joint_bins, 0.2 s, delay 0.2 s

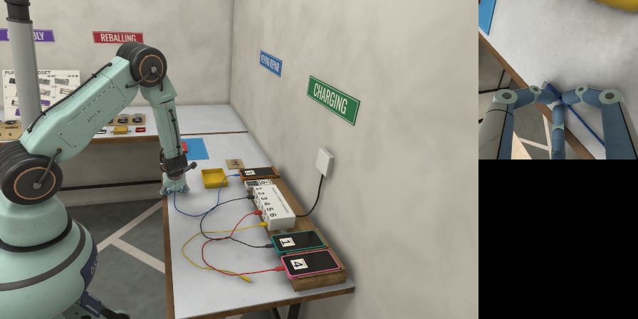R joints -34 43 120 108 26 16, 313 375 8, -1 57 -82, 2 -82 -57, 14, tips 0 -15 133, 13 8 133, -13 8 133. Torso joints 285. Base. Camera 298 -700 708, 22 86 -46, 97 -23 5

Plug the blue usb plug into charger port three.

128 128 128 128 128 128 7 128 133 128 124 126 128 131 126 128 128 128 128 128
